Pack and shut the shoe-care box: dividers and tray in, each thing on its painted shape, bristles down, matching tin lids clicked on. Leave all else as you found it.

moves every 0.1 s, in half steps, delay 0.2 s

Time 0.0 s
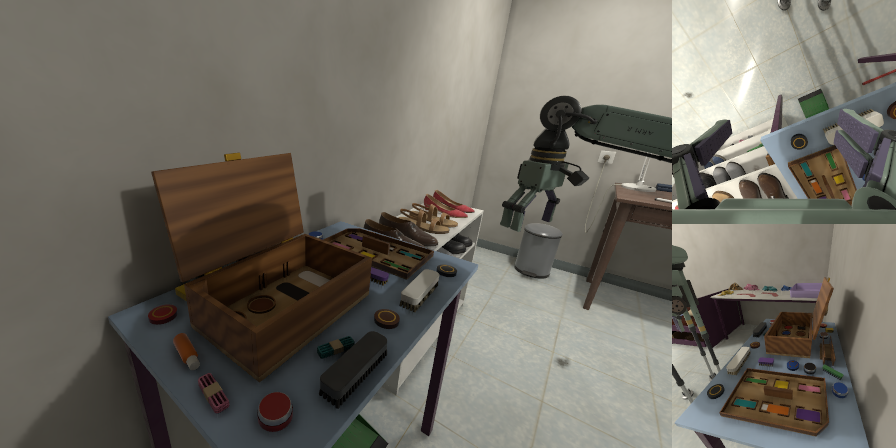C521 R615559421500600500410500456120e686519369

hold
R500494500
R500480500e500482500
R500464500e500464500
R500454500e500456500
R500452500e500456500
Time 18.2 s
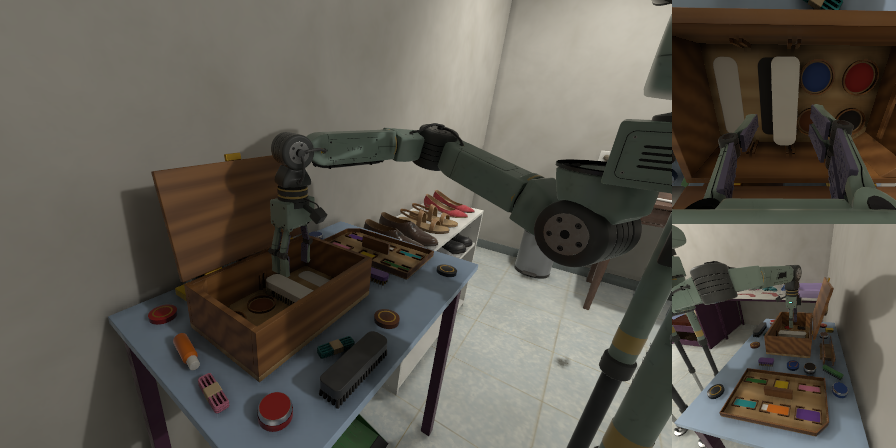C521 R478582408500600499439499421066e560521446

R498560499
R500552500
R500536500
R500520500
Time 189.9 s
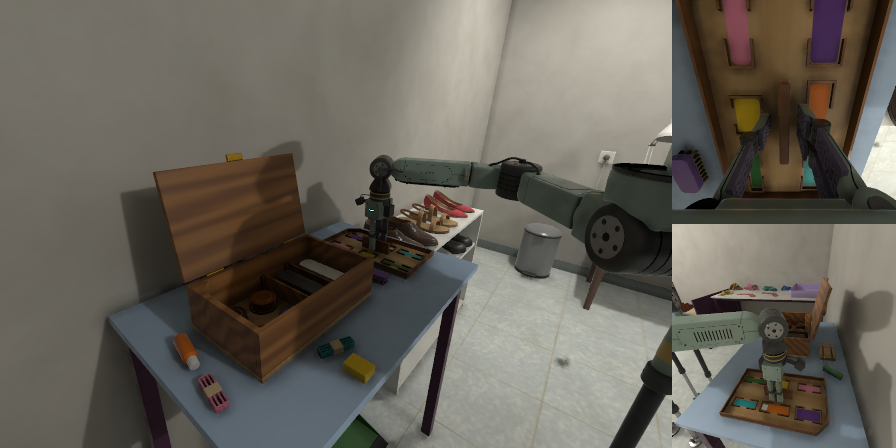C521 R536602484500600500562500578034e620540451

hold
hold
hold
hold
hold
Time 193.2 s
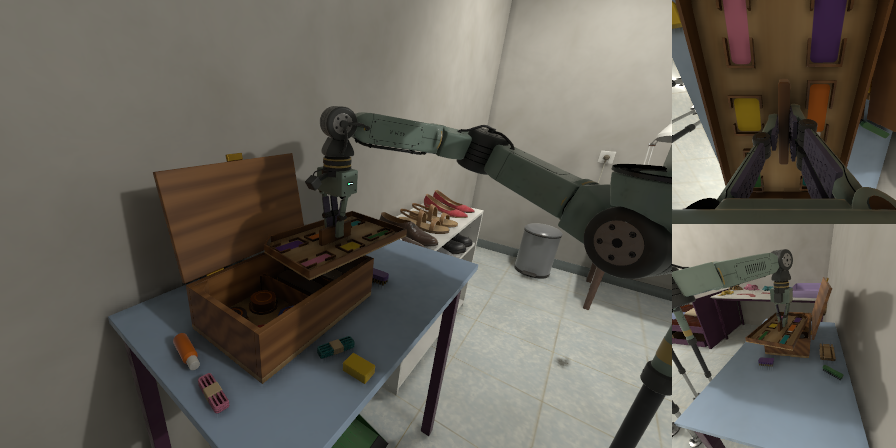C521 R498568423502600501428501569012e582521440

R431508436500490503500
R436514443500494503500
R450516457500496503500
R465516473
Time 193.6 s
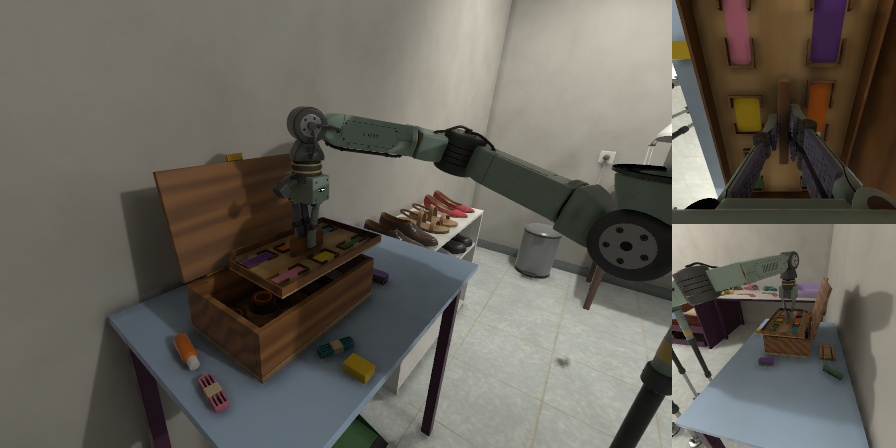C521 R482569409501600500422501562012e567522431

R482508487
R494502495500500500500
hold
R502498501
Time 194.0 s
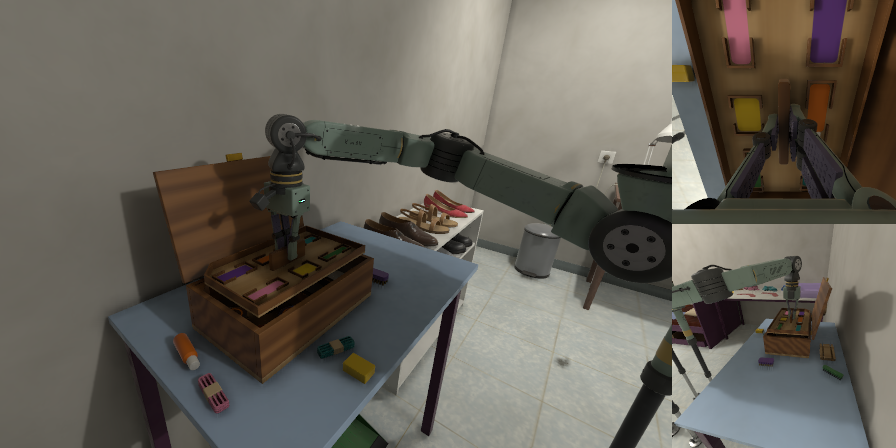C521 R476572404500600500421500561012e562523427

hold
hold
R500496500
R502496501
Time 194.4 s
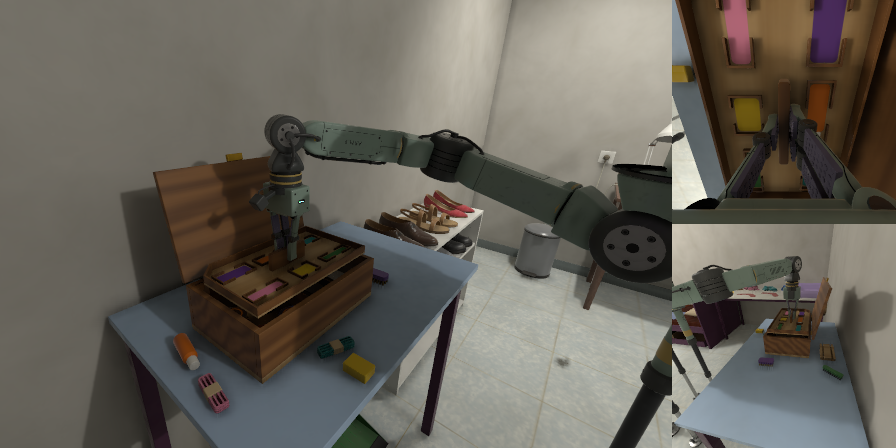C521 R476572404500600500421500561012e562523427

hold
hold
hold
R501510496498500499500
R504522493497498500500
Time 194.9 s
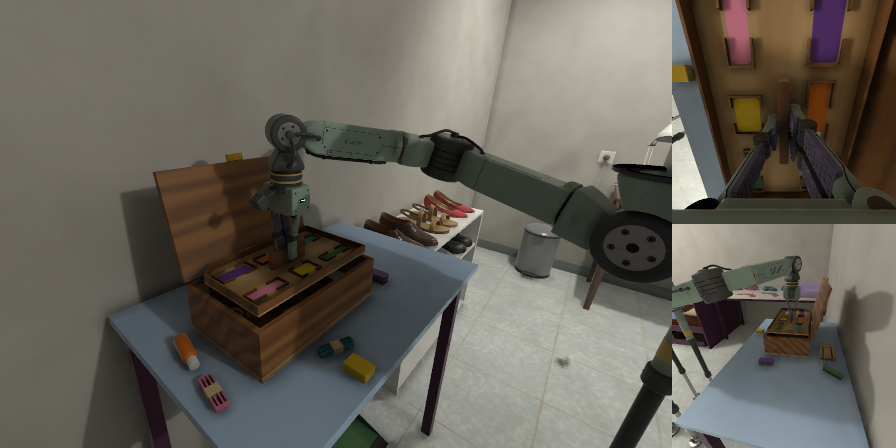C521 R476572404500600500421500561012e562523427

R502532494
R501536498
R500540500
R500544500
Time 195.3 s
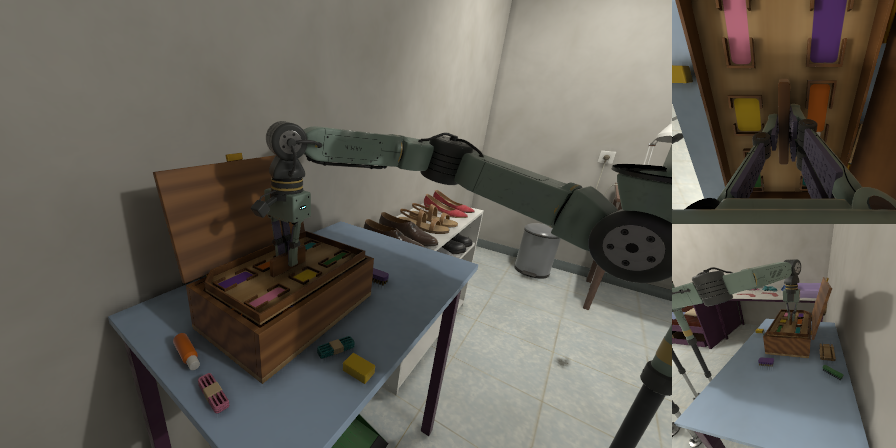C521 R477577403500600499420501561012e563526429

R500538500
R500530500
R500516500
hold
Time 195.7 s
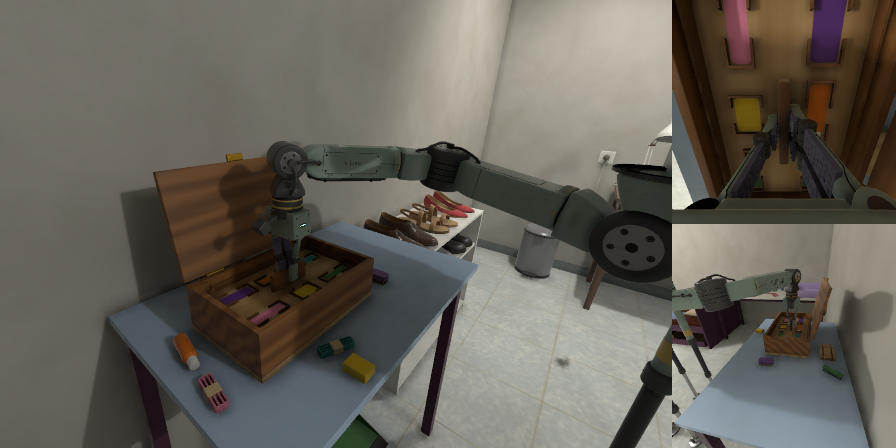C521 R477587403500600499420501561012e563530430

hold
hold
R500500500500500500510
R500500500500500500505
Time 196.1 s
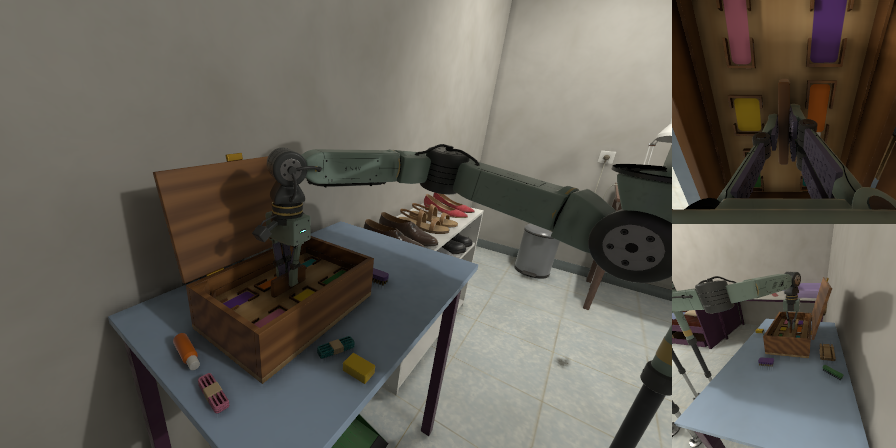C521 R476588403500600499420501561012e563531430

hold
hold
hold
hold
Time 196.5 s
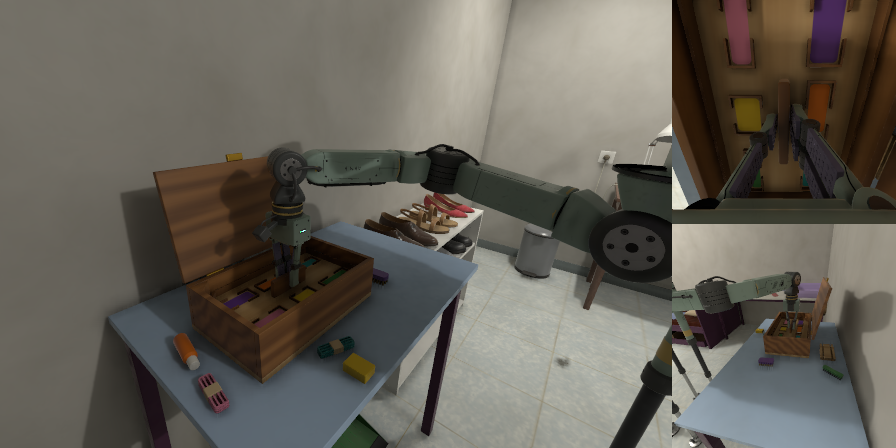C521 R476588403500600499420501561017e563531430

hold
hold
R500502500
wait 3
R500464500500500500510
R500434503
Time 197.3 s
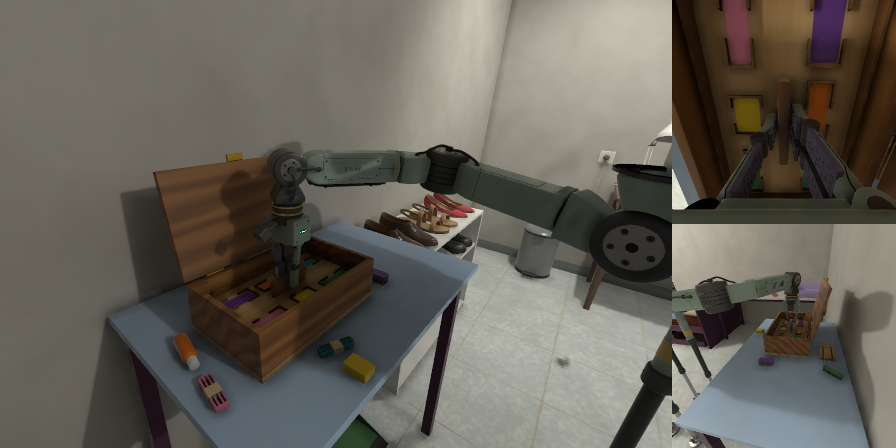C521 R476588403500600499420501561017e563531430

R510438522500490500500
R521462547499480502500
R532476580500468503500
R540482598502460504515
